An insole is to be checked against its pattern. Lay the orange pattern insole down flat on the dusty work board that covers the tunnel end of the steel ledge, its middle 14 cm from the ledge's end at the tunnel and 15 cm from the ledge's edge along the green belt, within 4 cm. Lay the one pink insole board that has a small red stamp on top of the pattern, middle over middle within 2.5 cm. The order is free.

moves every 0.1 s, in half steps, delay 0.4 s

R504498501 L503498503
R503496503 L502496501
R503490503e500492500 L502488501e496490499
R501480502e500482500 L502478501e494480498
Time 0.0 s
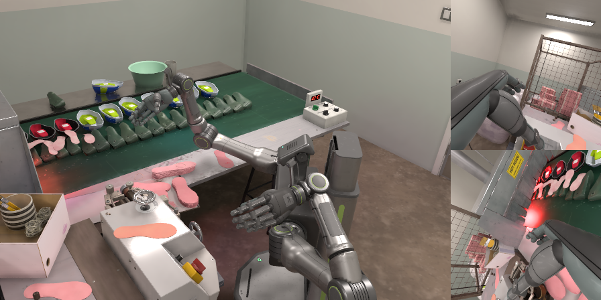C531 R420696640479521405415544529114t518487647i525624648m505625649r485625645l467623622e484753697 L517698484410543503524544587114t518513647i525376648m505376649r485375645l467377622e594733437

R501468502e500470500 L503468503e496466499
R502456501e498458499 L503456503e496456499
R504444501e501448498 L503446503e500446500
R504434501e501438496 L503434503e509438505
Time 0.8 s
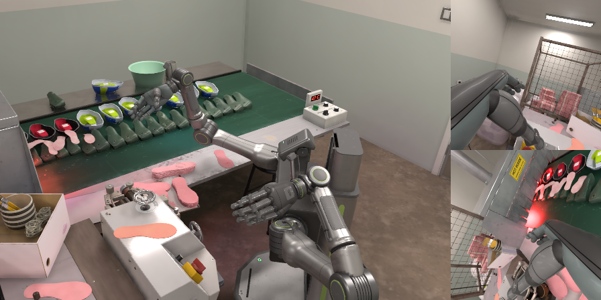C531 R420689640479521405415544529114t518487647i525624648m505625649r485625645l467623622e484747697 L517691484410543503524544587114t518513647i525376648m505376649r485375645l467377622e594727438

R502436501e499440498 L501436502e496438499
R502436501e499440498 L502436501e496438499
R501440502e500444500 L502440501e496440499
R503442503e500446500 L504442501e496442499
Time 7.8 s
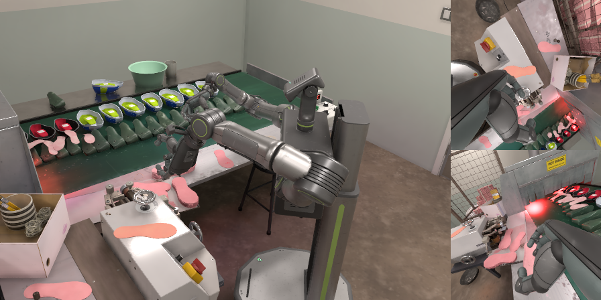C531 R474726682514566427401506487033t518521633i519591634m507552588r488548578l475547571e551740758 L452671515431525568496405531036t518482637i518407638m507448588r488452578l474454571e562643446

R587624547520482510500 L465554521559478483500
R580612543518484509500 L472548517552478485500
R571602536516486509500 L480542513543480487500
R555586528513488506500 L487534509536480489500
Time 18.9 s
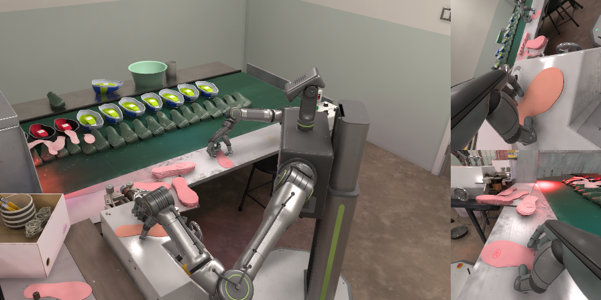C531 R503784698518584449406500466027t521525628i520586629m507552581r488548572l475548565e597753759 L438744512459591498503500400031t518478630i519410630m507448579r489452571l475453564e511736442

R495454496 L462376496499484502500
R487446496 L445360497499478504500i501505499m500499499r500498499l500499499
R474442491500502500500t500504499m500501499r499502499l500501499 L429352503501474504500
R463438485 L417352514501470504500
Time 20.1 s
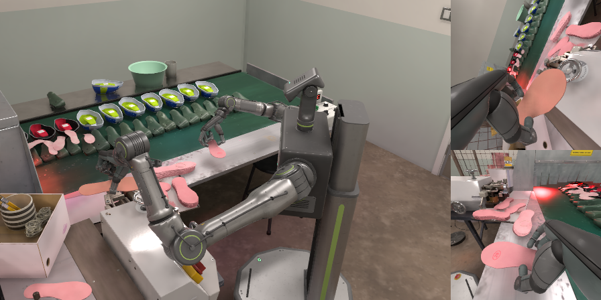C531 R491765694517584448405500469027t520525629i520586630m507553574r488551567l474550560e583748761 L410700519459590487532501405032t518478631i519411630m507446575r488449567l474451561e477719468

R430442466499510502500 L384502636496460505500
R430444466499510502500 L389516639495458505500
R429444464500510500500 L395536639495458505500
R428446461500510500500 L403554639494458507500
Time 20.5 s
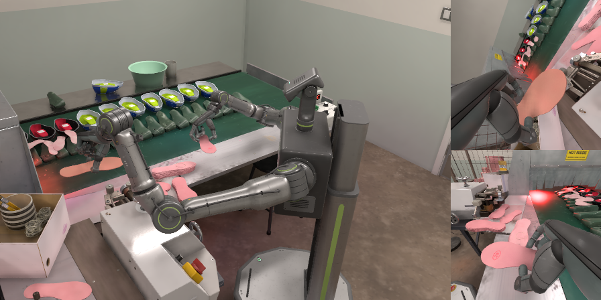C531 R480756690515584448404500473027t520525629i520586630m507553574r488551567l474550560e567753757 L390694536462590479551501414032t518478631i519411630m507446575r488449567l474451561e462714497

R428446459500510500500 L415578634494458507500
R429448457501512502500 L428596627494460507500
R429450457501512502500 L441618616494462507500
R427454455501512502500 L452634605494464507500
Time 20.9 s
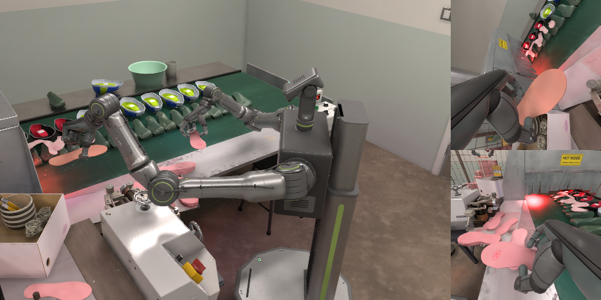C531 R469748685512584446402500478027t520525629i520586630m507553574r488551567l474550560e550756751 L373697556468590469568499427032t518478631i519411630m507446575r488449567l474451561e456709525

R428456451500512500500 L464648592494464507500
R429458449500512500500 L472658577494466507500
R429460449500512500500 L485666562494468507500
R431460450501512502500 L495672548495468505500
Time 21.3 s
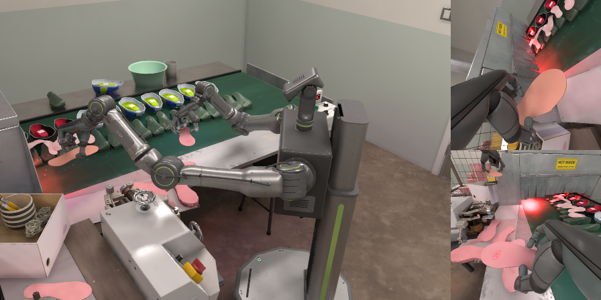C531 R457740679508584446401500484027t520525629i520586630m507553574r488551567l474550560e533756742 L361711575475588461583498444032t518478631i519411630m507446575r488449567l474451561e457708548

R435464451501512502500 L506678531495468505500
R439466452501512502500 L514678516496468505500
R446470456500510500500 L522668502497470503500
R451472459500510500500 L525656490497474503500
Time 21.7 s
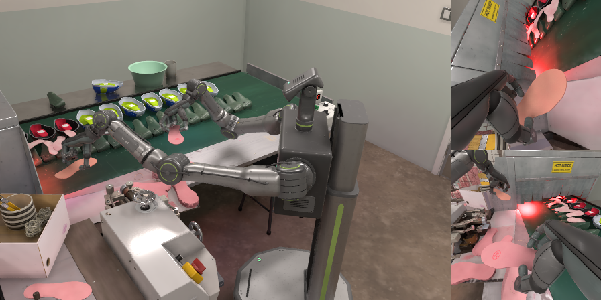C531 R446734672505584445400500490027t520525629i520586630m507553574r488551567l474550560e518756731 L357735587481587454592499460032t518478631i519411630m507446575r488449567l474451561e460714562

R458476464500508500500 L525632486497480503500
R463476467501508502500 L522612489498486501500
R469480471 L515584492
R474484474502506501500 L512560495
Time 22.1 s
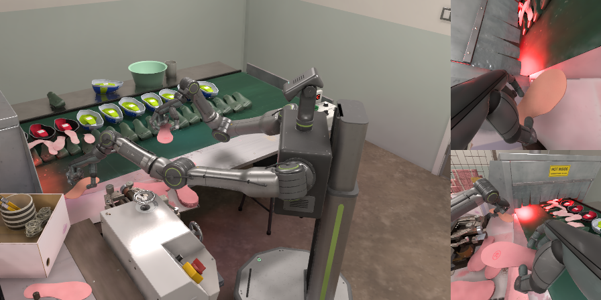C531 R436730665502584445400500496027t520525629i520586630m507553574r488551567l474550560e507754719 L358761590489586450597499477032t518478631i519411630m507446575r488449567l474451561e464723570

R484488483 L509536496
L507518496
hold
hold
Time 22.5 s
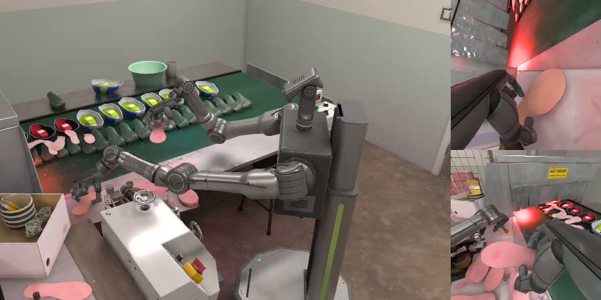C531 R430727660500584445400500500027t520525629i520586630m507553574r488551567l474550560e500752712 L360778588492585448599500484032t518478631i519411630m507446575r488449567l474451561e467731572

hold
hold
L507482496t500497499i500502499
L507462498t500500501i500501500
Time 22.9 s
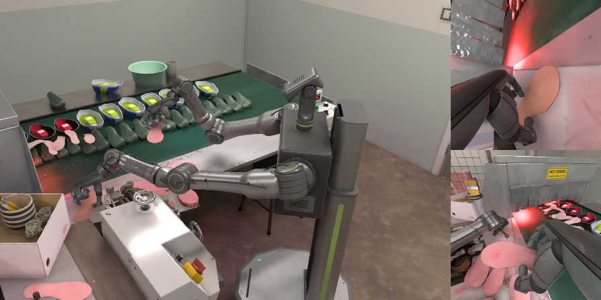C531 R428726659499584446400500501027t520525629i520586630m507553574r488551567l474550560e498751709 L361782589492585448599500485032t518478631i519411630m507446575r488449567l474451561e467731572

L502432507501502504500t500501501i500499501
R497500495 L497404518503506505500t499501502i500499502
R476508483500504500500t501504499r500500499 L493376527504510507500t499503504i499497505m500501502r500501502l500501502
R447518465498508501500 L489354524504512507500i499497506m500501506r500502505
R416530444498512501500 L491340502503514505500i499498504m500501507r500501504l501502506
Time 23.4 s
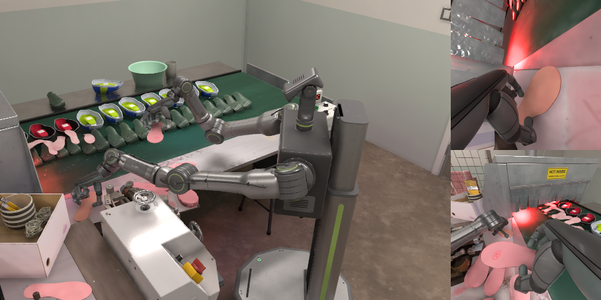C531 R428726659499584446400500501027t520525629i520586630m507553574r488551567l474550560e498751709 L361780588492585448599499485032t518478631i519411630m507446575r488449567l474451561e467731572

R393540429498516501500 L494334476502514501500m500500507r500501508l501501504
R381546419498520501500 L502334449501514498500m500500507r500501506
R376550414498522501500 L509338430499514496500t501500500m500501506r500501506l501502503
R377554410498524501500 L516342419497516495500l501502504
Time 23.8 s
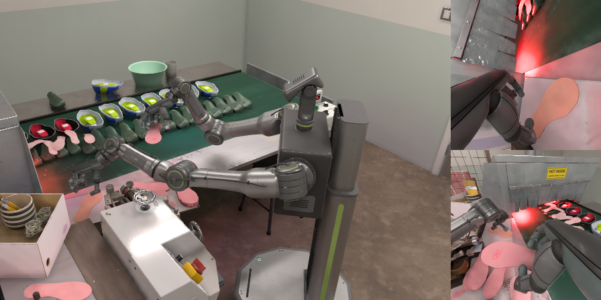C531 R425727657499584445400500503027t521524629i520586630m507553574r488551566l474550560e497752706 L359764592487585449598503481036t517481635i518408635m507447577r488451569l474451562e466727572

R380556409499524502500 L519350416497516495500
R383560405499526502500 L522364419497514497500m500500501l500500502
R385562404499526504500 L522380427499512498500l500499501
R390568401499528504500 L521402439499510498500l500499501
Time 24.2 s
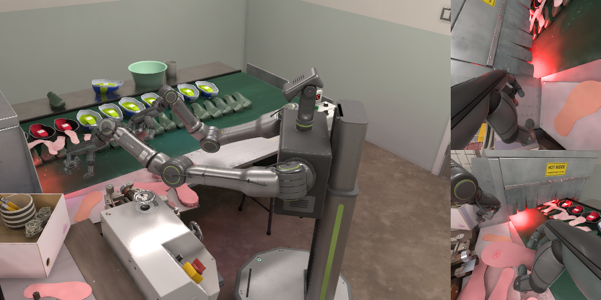C531 R407734646494583444401501511027t521524629i520586630m507553574r488551566l474550560e491753689 L358739587483585451596503473036t517481635i518407636m507448586r488452577l475453567e463719567

R395572398499528504500 L518422451499508498500
R403576394499528504500 L513450468
R412578391499528504500
R425580388498526506500
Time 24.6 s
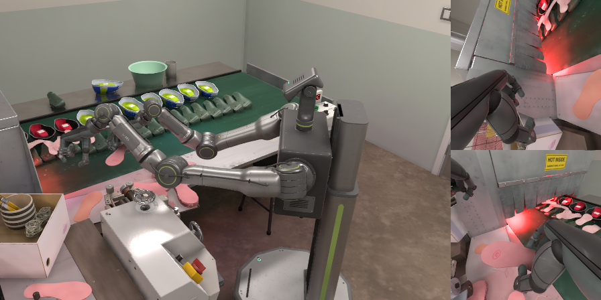C531 R388743632488582444403501523027t521524629i520586630m507553574r488551566l474550560e486752671 L360718575481585451594502465036t517481635i518407636m507448588r488452578l475454570e459713558

R440578386498524506500
R461574392498520506500
R479568403499516504500
R493562428
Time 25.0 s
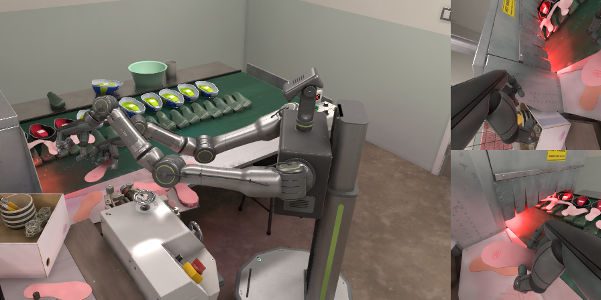C531 R372754617480581445407502536027t521524629i520586630m507553574r488551566l474550560e484747655 L362708569480585452592501462036t517481635i518407636m507448588r488452578l475454571e458709553

R499554450
R503540474499504502500
hold
hold
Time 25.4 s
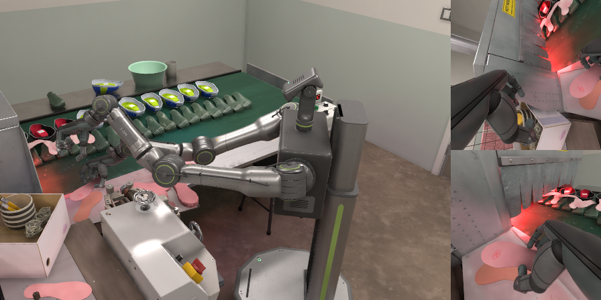C531 R363766600474580447411501545027t521524629i520586630m507553574r488551566l474550560e483740641 L362708569480585451593500462036t517481635i518407636m507448588r488452578l475454571e458709553

hold
hold
hold
hold
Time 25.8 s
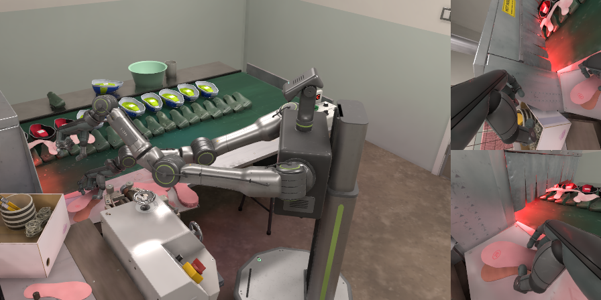C531 R362774594472580447412500548027t521524629i520586630m507553574r488551566l474550560e484739636 L362708569480585451593500462036t517481635i518407636m507448588r488452578l475454571e458709553

R508496502
L504496501
R509496505
hold
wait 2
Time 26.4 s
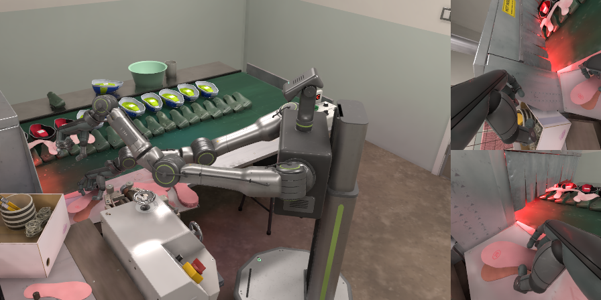C531 R362774593471580447412500548027t521524629i520586630m507553574r488551566l474550560e484739636 L362708569480585451593500462036t517481635i518407636m507448588r488452578l475454571e458709553

hold
R503508505
R504516509
R503526513
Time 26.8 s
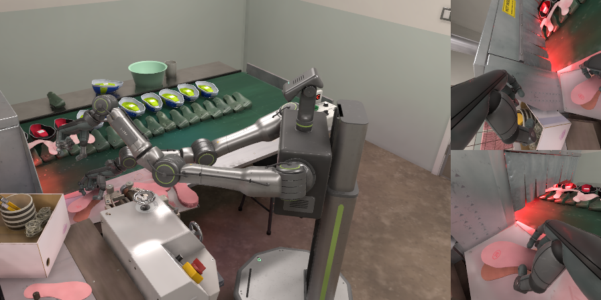C531 R363774594471580447412500548027t521524629i520586630m507553574r488551566l474550560e484740636 L362708569480585451593500462036t517481635i518407636m507448588r488452578l475454571e458709553

R503528513
R504526509
R504522507
R505516504
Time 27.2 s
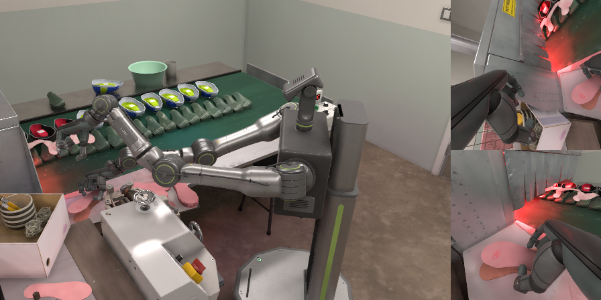C531 R363775594471580447412500548027t521524629i520586630m507553574r488551566l474550560e484740636 L362708569480585451593500462036t517481635i518407636m507448588r488452578l475454571e458709553

R505512504
hold
hold
hold
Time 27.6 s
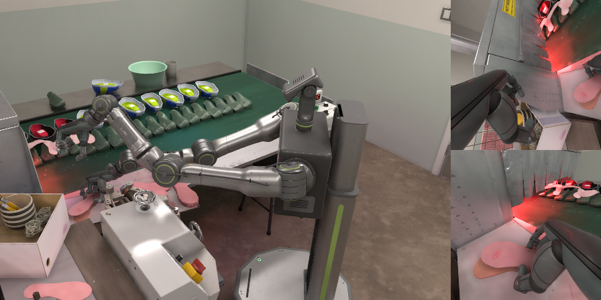C531 R362780596471580447412500548027t521524629i520586630m507553574r488551566l474550560e484741637 L362708569480585451593500462036t517481635i518407636m507448588r488452578l475454571e458709553

hold
R506484502t499502499i500497499
R505468504t499500500i500499500
R504444509t500499500i500501500
R504424522
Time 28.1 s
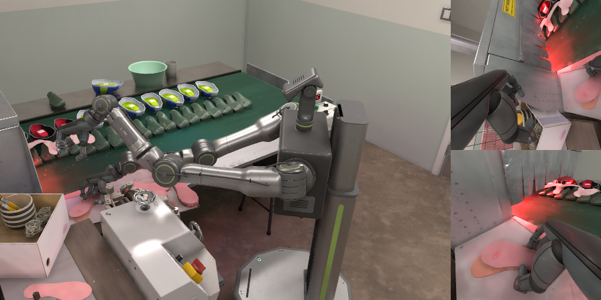C531 R362781596471580447412500548027t521524629i520586630m507553574r488551566l474550560e485742637 L362708569480585451593500462036t517481635i518407636m507448588r488452578l475454571e458709553

R508408548t500498500i500502500
R513400572t499498500i499503500m500499506r500499502l500499502
R524402592t499499499m500498509r500497507l501497506
R534406596t499500499i500501499m500499510r500498505l500498505
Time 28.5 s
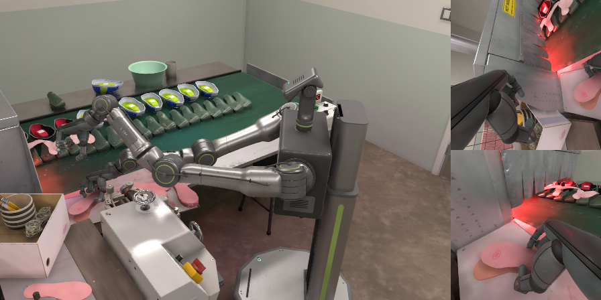C531 R362777596471580447412500548028t521524629i520586630m507553574r488551566l474550560e484741637 L362708569480585451593500462036t517481635i518407636m507448588r488452578l475454571e458709553

R539418592m500500507r500499504l501498507
R540428582m500500505r500498504
R535442568r500498504l501499505
R529454554m500500502r500499504l500500502
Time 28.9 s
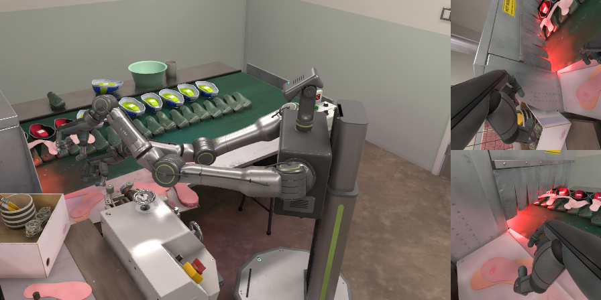C531 R364762606471580448413500548030t520522629i519589630m507552581r488549571l474548564e484743643 L362708569480585451593500462036t517481635i518407636m507448588r488452578l475454571e458709553

R521470537l500500502
Rr500501502
Rr500501502
Rl501500500
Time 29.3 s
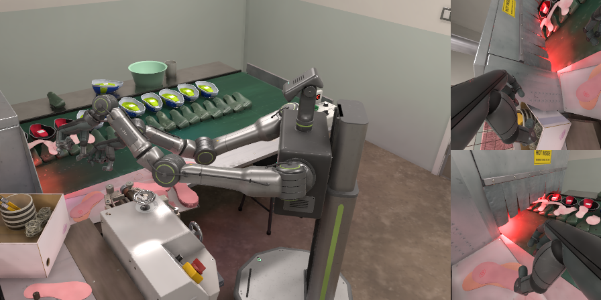C531 R369751619470580448412499548030t520522628i520588629m507552588r488547576l474546570e484747652 L362708569480585451593500462036t517481635i518407636m507448588r488452578l475454571e458709553

hold
hold
hold
hold
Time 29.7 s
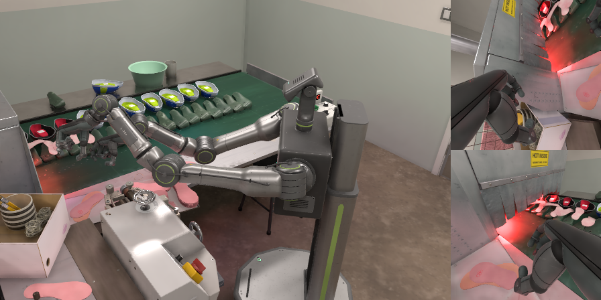C531 R371749622471580447412500548030t519522628i520588629m507552588r488548579l474547571e484748656 L362708569480585451593500462036t517481635i518407636m507448588r488452578l475454571e458709553

R501498498
L504498501
hold
hold
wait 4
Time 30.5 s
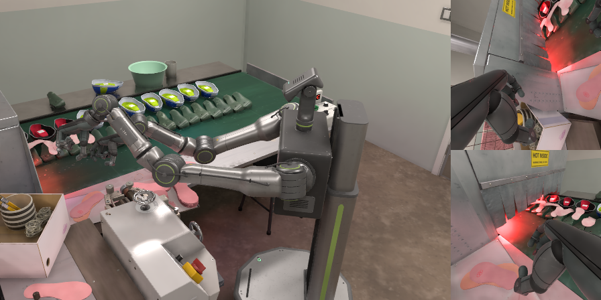C531 R371749622471580447412500548030t519522628i520588629m507552588r488548579l475547571e484747656 L362708569480585451593500462036t517481635i518407636m507448588r488452578l475454571e458709553

hold
hold
hold
hold
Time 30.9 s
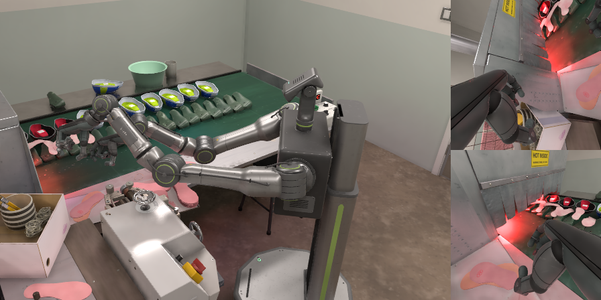C531 R371749622471580447412500548030t519522628i520588629m507552588r488548579l475547571e484747656 L362708569480585451593500462036t517481635i518407636m507448588r488452578l475454571e458709553

hold
hold
hold
hold
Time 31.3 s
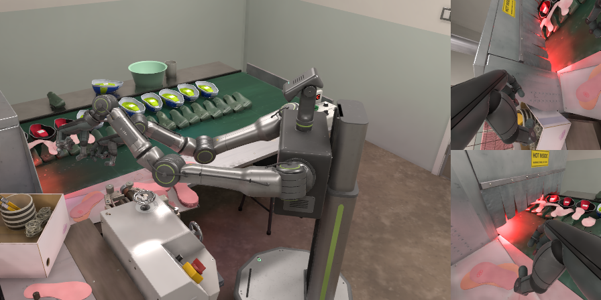C531 R371749622471580447412500548030t519522628i520588629m507552588r488548579l475547571e484747656 L362708569480585451593500462036t517481635i518407636m507448588r488452578l475454571e458709553

done
